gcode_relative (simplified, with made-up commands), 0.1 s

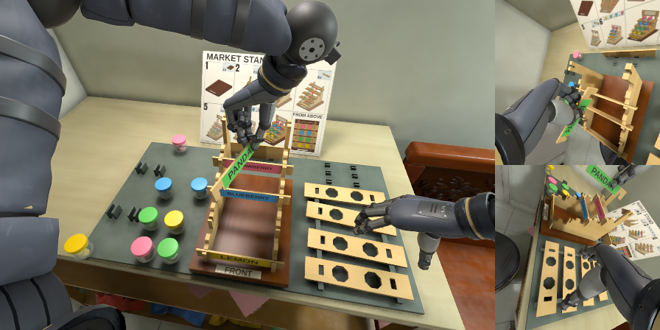R 421 -140 937, 0 0 -100, 26 97 0, 96, tips 15 -12 123, 21 106 124, 4 106 125, -13 107 122, -28 104 102. L 468 159 1056, -29 -7 -95, -39 -90 19, 0, tips 16 -42 124, 23 -59 125, 6 -54 125, -10 -43 56, -22 -42 51. Base. Head 22 46. Camera 125 30 1374, 64 26 -72, 38 -93 0

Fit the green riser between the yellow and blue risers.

T2 G91 G1 X-11.3 Y-8.0 Z-5.5 A1.5 B-0.1 C-7.2 S0.0
